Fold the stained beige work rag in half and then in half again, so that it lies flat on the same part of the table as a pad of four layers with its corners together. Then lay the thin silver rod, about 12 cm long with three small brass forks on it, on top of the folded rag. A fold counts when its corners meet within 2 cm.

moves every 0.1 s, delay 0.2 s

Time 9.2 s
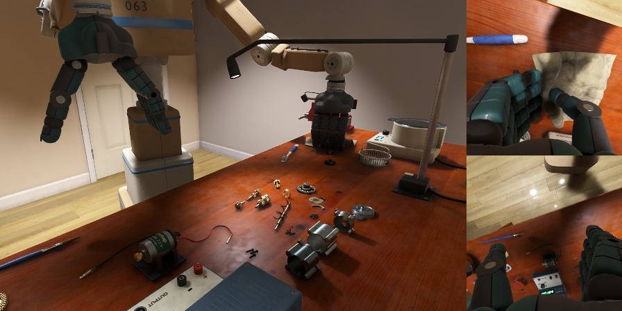C520 R440530386499600500588501548156t500404681i543593684m514593684r486593684l457593684e393479453 L585573506500600501544499590014t500523680i543484683m514484683r486484683l457484683e530496568

Li500504500m500504500r500504500l500504500
Li500504500m500504500r500504500l500504500
Li500504500m500504500r500504500l500504500
Li500504500m500504500r500504500l500504500
Li500505500m500505500r500505500l500505500
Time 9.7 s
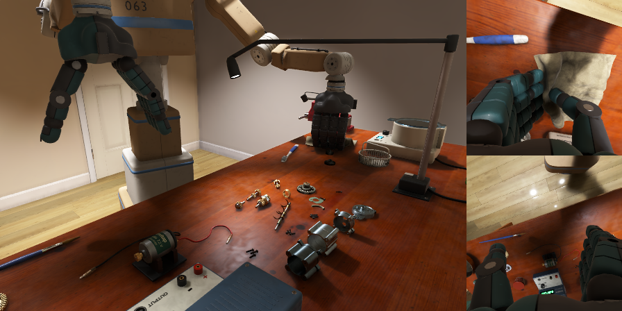C520 R440530386499600501588501548156t500404681i543593684m514593684r486593684l457593684e393479453 L585573506500600501544499590009t500524680i543489683m514489683r486489683l457489683e530496568

Li500505500m500505500r500505500l500505500
L498500501i500505500m500505500r500505500l500505500
Lt500497499i500501499m500501499r500501499l500501499
Lt500488496i500504498m500504498r500504498l500504498
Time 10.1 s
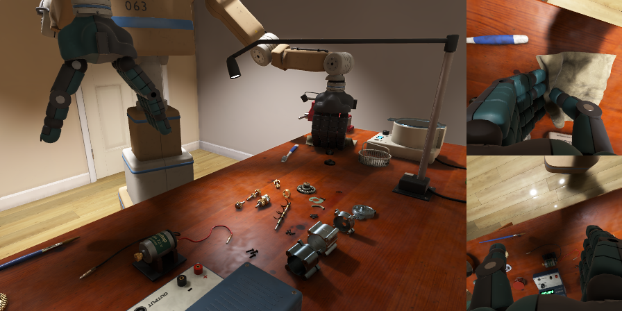C520 R440530386499600500588501548156t500404681i543593684m514593684r486593684l457593684e393479453 L585573506500600501544499590004t500524680i543494683m514494683r486494683l457494683e530496568

L498501501t500480493i500506497m500506497r500506497l500506497
Lt500479492i500507497m500507497r500507497l500507497
Lt500481493i500507497m500507497r500507497l500507497
L497500500
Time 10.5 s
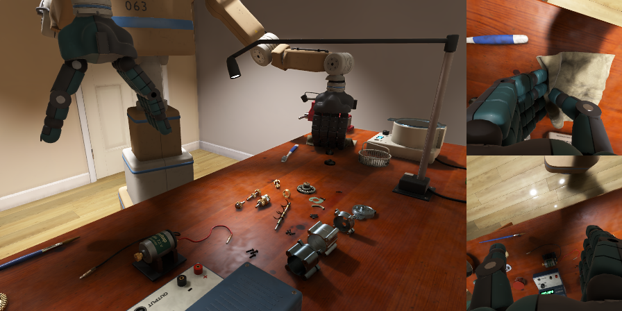C520 R440530386499600500588501548156t500404681i543593684m514593684r486593684l457593684e393479453 L585574506500600501544499590000t500521679i543495683m514495683r486495683l457495683e530496568

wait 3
L498496502
L499493503
L500488504
L501482506499500500500
